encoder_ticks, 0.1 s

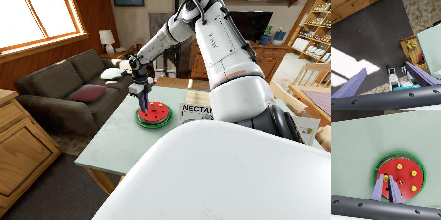R joints -44 133 4 84 -46 54 -3, 460 -492 86, 0 0 -100, 1 -100 0, 16. L joints 145 24 -124 74 -42 99 -141, 464 177 409, 0 0 -100, 0 -100 0, 128. Torso joints 397. Base. Head -62 40. Camera 110 -75 526, 36 -68 -64, -88 -47 0
1552,3560,2093,3000,1526,2659,2014,16,3697,2316,638,2885,1571,3179,440,128,397,0,0,2048,1343,2503

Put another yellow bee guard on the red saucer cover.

1529,3558,2098,2997,1524,2642,2014,0,3697,2316,638,2885,1571,3179,440,128,397,0,0,2048,1343,2502
